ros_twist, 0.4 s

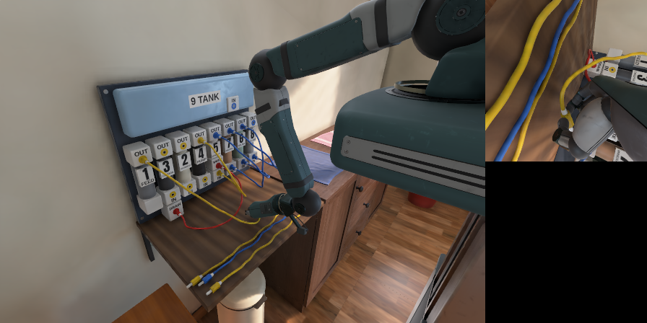R 442 -10 30, 61 -54 -58, 62 78 -6, 1, tips 19 35 106, 18 58 108, 7 45 62. Camera 13 476 550, 64 -62 -45, -70 -71 -2

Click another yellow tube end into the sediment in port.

twist: {linear: {x: -0.104, y: 0.110, z: 0.075}, angular: {x: -0.22, y: 0.49, z: 0.48}}
gripper: {position: 0.000}
thumb: {thumb_x: 0.001, thumb_y: 0.008, thumb_z: -0.008}
index: {index_x: 0.002, index_y: -0.008, index_z: -0.009}
middle: {middle_x: 0.000, middle_y: -0.001, middle_z: 0.002}
